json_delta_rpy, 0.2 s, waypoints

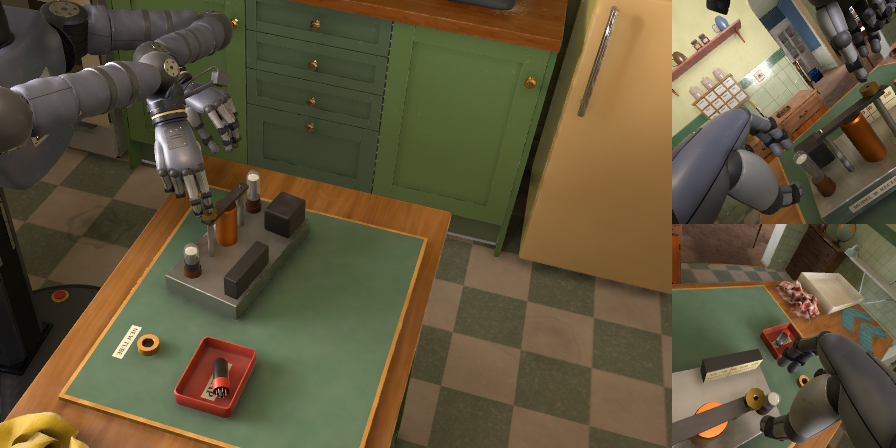R 507 -180 205, 16 -1 -99, 46 -89 8, 60, tips 15 9 125, 24 84 125, 6 85 126, -10 40 66, -22 39 59. L 489 7 182, 49 -23 -84, -76 36 -54, 38, tips 14 -20 124, 23 -73 126, 6 -73 125, -10 -41 66, -21 -39 60. Camera 881 -1162 1073, -10 74 -66, 98 19 7

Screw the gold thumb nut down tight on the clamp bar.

{"right": {"position": {"x": -16.5, "y": -18.3, "z": 11.2}, "rotation": {"roll": -1.0, "pitch": -6.2, "yaw": 6.1}, "thumb": {"thumb_x": 0.1, "thumb_y": 0.1, "thumb_z": 0.0}, "index": {"index_x": 0.0, "index_y": 0.2, "index_z": 0.0}, "middle": {"middle_x": 0.0, "middle_y": -0.1, "middle_z": 0.0}, "ring": {"ring_x": -0.1, "ring_y": -0.1, "ring_z": -0.7}, "little": {"little_x": 0.2, "little_y": 0.0, "little_z": 0.1}}, "left": {"position": {"x": 0.1, "y": -0.5, "z": 0.0}, "rotation": {"roll": 0.1, "pitch": 0.0, "yaw": 0.0}, "thumb": {"thumb_x": 0.1, "thumb_y": 0.1, "thumb_z": 0.0}, "index": {"index_x": 0.2, "index_y": -0.4, "index_z": 0.0}, "middle": {"middle_x": -0.1, "middle_y": -0.4, "middle_z": 0.0}, "ring": {"ring_x": 0.0, "ring_y": -0.1, "ring_z": -0.7}, "little": {"little_x": -0.6, "little_y": -0.1, "little_z": -0.5}}}
